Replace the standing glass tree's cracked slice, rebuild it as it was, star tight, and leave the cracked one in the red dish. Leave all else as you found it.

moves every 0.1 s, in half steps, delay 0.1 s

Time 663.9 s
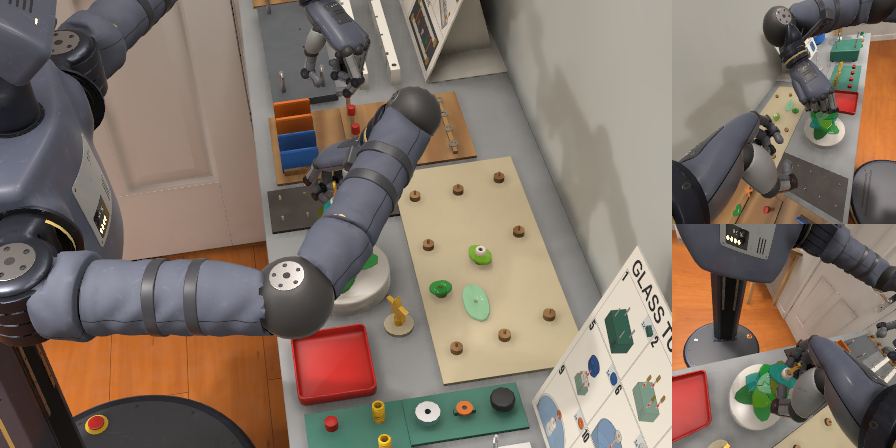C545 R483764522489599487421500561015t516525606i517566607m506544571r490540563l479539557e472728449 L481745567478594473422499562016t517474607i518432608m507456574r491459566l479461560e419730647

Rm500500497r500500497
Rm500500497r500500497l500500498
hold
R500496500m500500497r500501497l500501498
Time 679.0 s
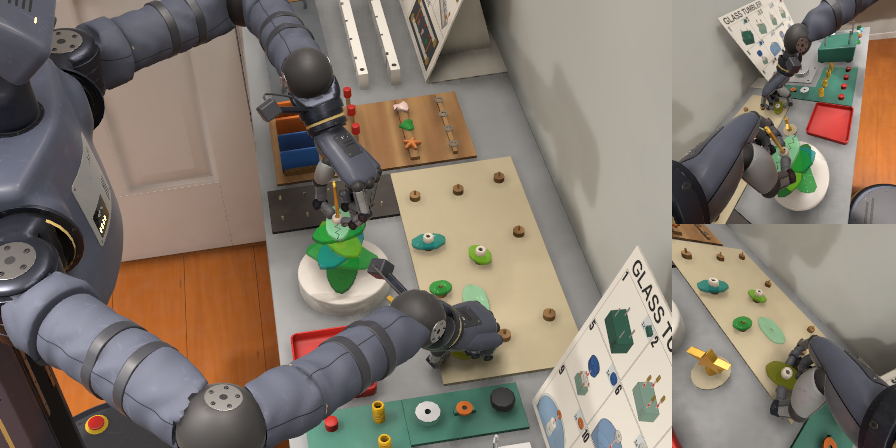C545 R523800484490598515583500555019t516523607i517570608m506545563r490543556l478541551e454732408 L482770522478594474422500563005t518469606i518440607m507456574r491459565l479461560e446737625

Lt500496499i501505498m500500497r500500497l501499497
Lt500498500i501504499m500500497r500500497
Rt500502499i500497499 Lt500499500i500503499m500500497l500500498
Rt500501500i500499500 Lm500500497r500499498l500499498
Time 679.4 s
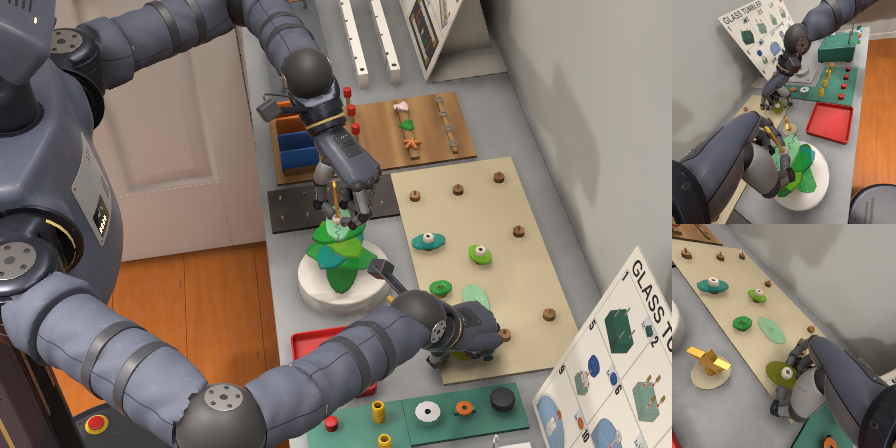C545 R523800485490598515583500555019t516523607i517570608m506545563r490543556l478541551e454732408 L482770522478594474422500563004t518467606i518440607m507456570r490459561l479460556e446737625

Rt500498500i500501500 Li500503499
Rt500497500i500502500 Lt500498499
Rt500496500i500504500 Li501504499m500500499r500499499
Rt497494501i499507500m500499502r500499502l500499502 Lt500497499i501504498m500499498r500499498l500500499
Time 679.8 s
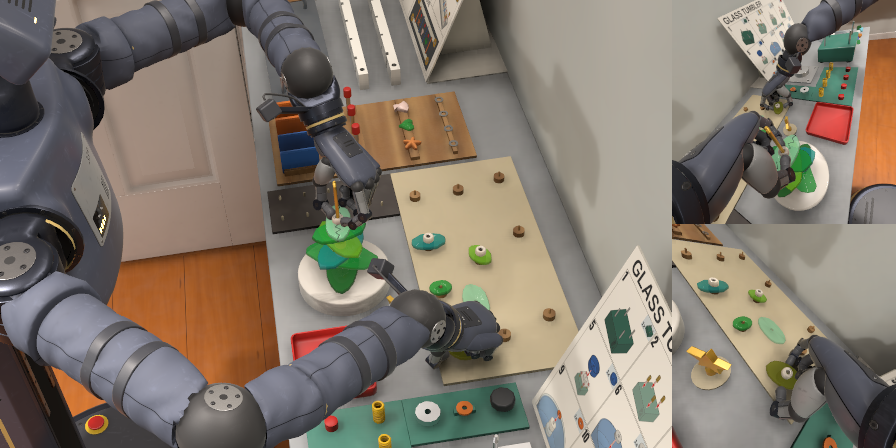C545 R523800485490598515583500555021t516522607i517572608m506545563r490543556l478541551e454732408 L482770522478594474422500563004t518467606i518440608m507456567r490459560l479459554e446737625

Rt499495500m500499506r500498504 Li501505498l500499498
Rt500497500i499503499m500498507r500497505l500498505 Lm500499498r499499498
Rm500499507r500499506 Lm500500498r499499498l500499498
Rm500500506 Lt500497498
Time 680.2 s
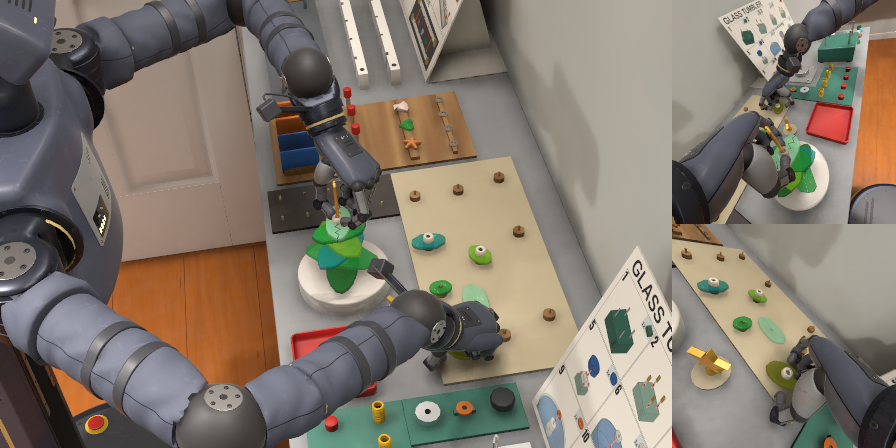C545 R523800485490598515583500555030t515516607i516578608m506544567r490541559l478540553e454732408 L482770522478594474422500563004t518467606i518440608m507455565r490458558l478459553e446737625

Rr500500504l501500502 L500500500
Rl501500502 L500494500
R500492502r500500502 L500484500t500499499i500503498
R500474502l500500502 L500470500i500503499m500500501r500501501l501501501
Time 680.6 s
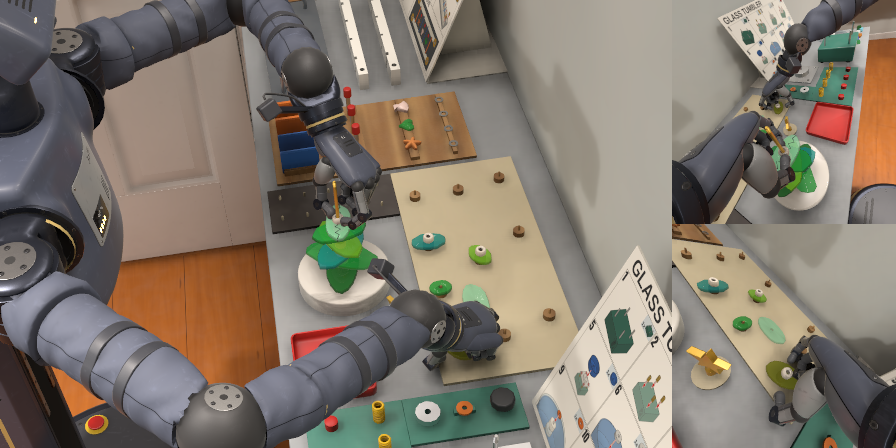C545 R523800485490598515583500555030t516516607i516578607m506544574r490540565l479539557e454732408 L482770522478594474422500563004t518467606i518440608m507455564r490457556l478458551e446736625

R498448502500502500500r500500501e495472495 L500460500m500500503r500501502l501501502
R494420503500506500500e495458495 L500452500t501500500r500501503l501501503
R486400512500512500500e489448492 L498448500m500501503
R475388523502522500500 L498446500
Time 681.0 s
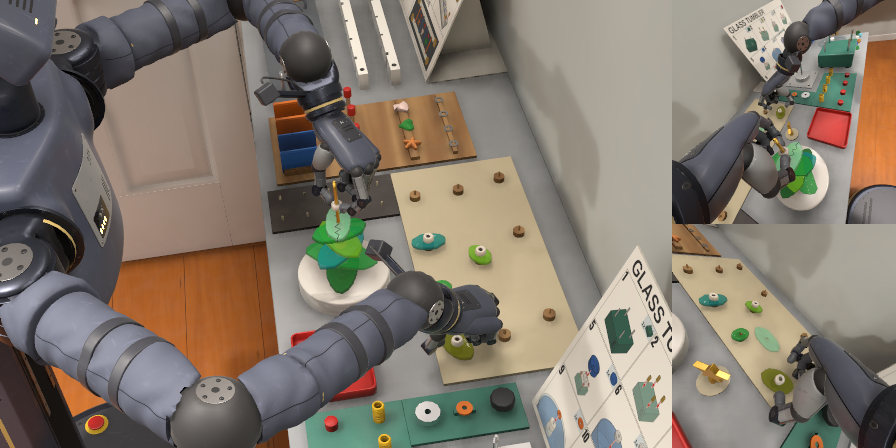C545 R522789485491598515585500553030t516516607i516578607m506544574r490540566l479539559e453726407 L483761522478594474422500563004t518467606i518440608m507456566r490458558l479459553e447733625

R461386535504528503500 L500448500e503468496
R449392547504530503500 L500450500
R438404558504530503500 L499456508
R428418565504530503500 L499464522
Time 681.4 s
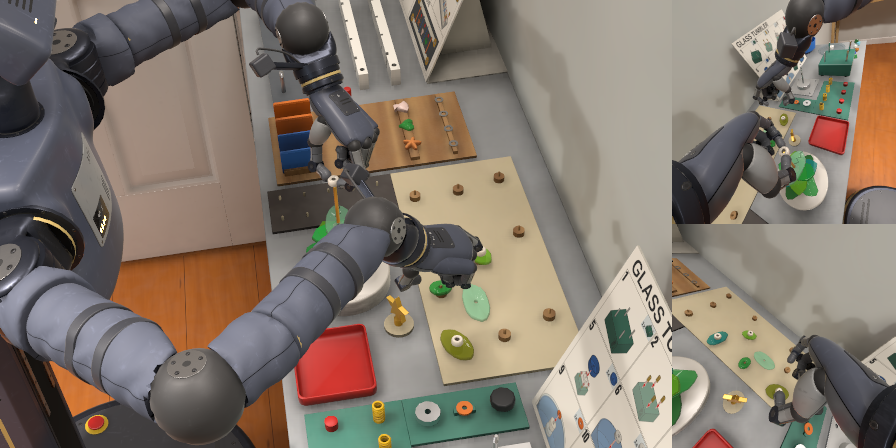C545 R514765493493598519593499536030t516516607i516578607m506544574r490540566l479539559e451713406 L482750522478594474422500563004t519468606i518440608m507457567r490458560l479459554e448726624

R421428572504530503500 L499472548
R417440577504530503500e513434554 L497480580t499499499r500501501
R416456579504528501500e513434564 L495488606
R421474574504526501500e515444569 L495494622
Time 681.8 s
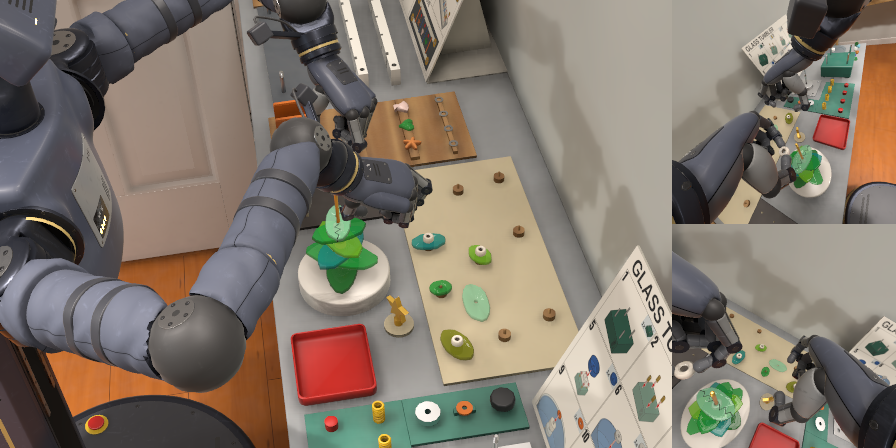C545 R497749508497597523599499514030t516516607i516578607m506544574r490540566l479539559e452700415 L482744532478594474422500563004t519468606i518440608m507457567r490458560l479459554e442725630

R438492558504520503500 L496498621500500500500
R460508539502512502500 L497500607
R479526519 L498500585
R491544507 L500500557
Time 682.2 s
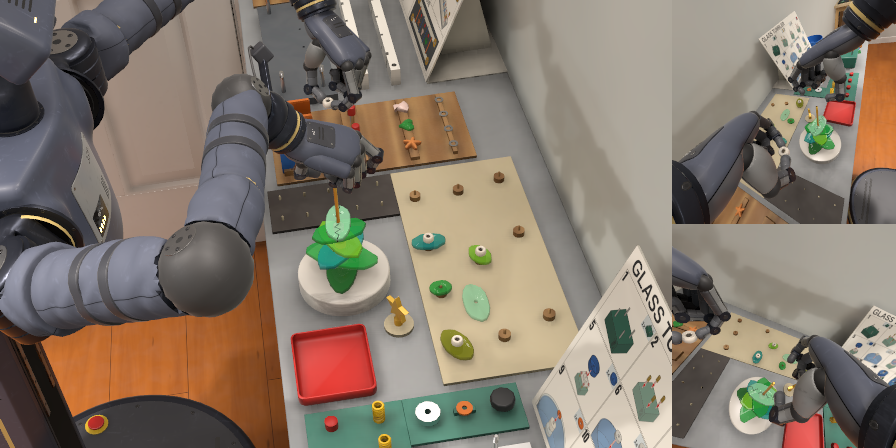C545 R484746521501597525600499498030t516516607i516578607m506544574r490540566l479539559e456692428 L481743558479594473422501562004t518467606i518440608m507457567r490459560l479459554e426729643

R498558500 L500498532
R500564498502500500500e516526504 L500500516
R500566498e515526506 L501500508i501503498
R500564500
